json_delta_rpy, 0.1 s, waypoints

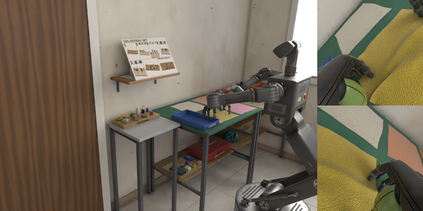R 513 -103 14, 2 -1 -100, 98 -18 2, 82, tips 15 -4 124, 21 83 125, 4 102 125, -12 71 121, -28 90 109. L 513 98 15, 1 1 -100, -96 27 -1, 70, tips 13 -2 126, 20 -77 125, 4 -96 126, -13 -90 121, -27 -91 109. Base. Camera -538 1677 711, 68 -66 -31, -69 -72 0

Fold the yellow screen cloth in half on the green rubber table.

{"right": {"position": {"x": -0.6, "y": -0.5, "z": -4.5}, "rotation": {"roll": 0.0, "pitch": 0.5, "yaw": 0.0}, "grip": 0.82, "thumb": {"thumb_x": -0.1, "thumb_y": 1.8, "thumb_z": 0.3}, "index": {"index_x": 0.0, "index_y": -4.0, "index_z": 0.0}, "middle": {"middle_x": -0.1, "middle_y": 0.4, "middle_z": 0.1}, "ring": {"ring_x": -1.0, "ring_y": -4.0, "ring_z": 0.0}, "little": {"little_x": 0.1, "little_y": 0.2, "little_z": 0.1}}, "left": {"position": {"x": 0.8, "y": 1.3, "z": -6.4}, "rotation": {"roll": 0.2, "pitch": -0.1, "yaw": 0.1}, "grip": 0.24, "thumb": {"thumb_x": 3.0, "thumb_y": -38.0, "thumb_z": -5.0}, "index": {"index_x": 0.0, "index_y": 13.0, "index_z": -2.0}, "middle": {"middle_x": 0.0, "middle_y": 9.0, "middle_z": 0.0}, "ring": {"ring_x": 0.0, "ring_y": 4.0, "ring_z": 0.0}, "little": {"little_x": 0.0, "little_y": 3.0, "little_z": 1.0}}}
